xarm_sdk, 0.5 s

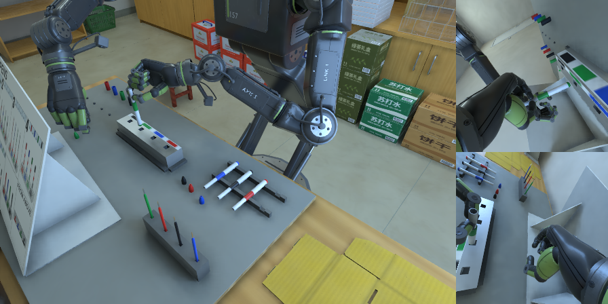R 614 -58 928, 0 0 -100, 46 89 0, 9, tips 18 30 106, 18 65 107, 6 43 74, -10 40 66, -22 39 60. L 503 -31 976, 97 -10 -22, 9 99 -6, 0, tips 17 -36 106, 19 -54 108, 7 -45 63, -10 -43 56, -22 -42 51. Base. Camera 790 610 1361, -52 -54 -66, -70 72 -3
right.set_servo_cartesian([614.1, -58.4, 928.2, -179.8, -0.1, 152.9])
right.set_gripper_position(83)
right.move_thumb(17.6, 29.6, 106.3)
right.move_index(17.8, 64.6, 107.3)
right.move_middle(6.1, 43.3, 74.5)
right.move_ring(-9.7, 40.0, 66.0)
right.move_little(-21.5, 39.2, 59.6)
left.set_servo_cartesian([502.8, -31.2, 975.5, -164.5, 76.9, -170.2])
left.set_gripper_position(0)
left.move_thumb(17.4, -36.2, 105.9)
left.move_index(18.8, -53.7, 107.8)
left.move_middle(6.7, -44.8, 63.0)
left.move_ring(-9.9, -42.9, 55.9)
left.move_little(-21.7, -41.7, 51.1)
base.move(0.0, 0.0, 0.0)

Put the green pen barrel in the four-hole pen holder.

right.set_servo_cartesian([613.9, -58.2, 928.2, -179.8, -0.1, 152.9])
right.set_gripper_position(84)
right.move_thumb(18.0, 29.4, 105.8)
right.move_index(17.7, 64.7, 107.3)
right.move_middle(6.0, 43.2, 74.5)
right.move_ring(-9.8, 40.1, 65.3)
right.move_little(-20.5, 39.2, 59.7)
left.set_servo_cartesian([503.9, -29.7, 965.2, -167.5, 78.2, -173.1])
left.set_gripper_position(1)
left.move_thumb(18.0, -41.6, 103.5)
left.move_index(19.8, -48.1, 104.7)
left.move_middle(6.6, -44.3, 63.1)
left.move_ring(-10.2, -42.3, 56.0)
left.move_little(-21.1, -40.8, 51.9)
base.move(-0.2, 0.2, 0.0)
